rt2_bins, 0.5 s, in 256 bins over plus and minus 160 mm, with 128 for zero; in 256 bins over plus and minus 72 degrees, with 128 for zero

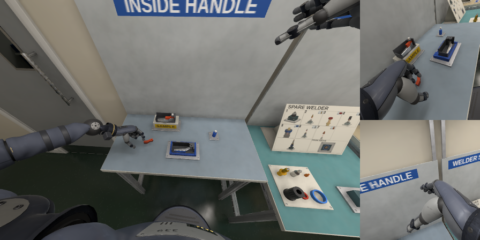R 488 -191 588, 56 59 -59, 82 -51 26, 96, tips 15 -12 123, 21 106 124, 4 106 125, -13 107 122, -28 104 102. L 438 275 80, -17 -34 -93, -82 57 -6, 29, tips 15 -17 125, 15 -77 126, 6 -44 74, -10 -40 66, -22 -39 60. Base. Head 7 49. Camera 128 10 649, 66 8 -75, 13 -99 0

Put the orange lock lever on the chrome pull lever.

0 128 128 128 128 128 128 0 128 128 128 128 128 128 128 128 128 128 128 128 128 128 128 144 126 121 116 130 163 178 128 128 128 128 128 128 128 128 128 128 128 128 128 128 128 128 128 128 128 128
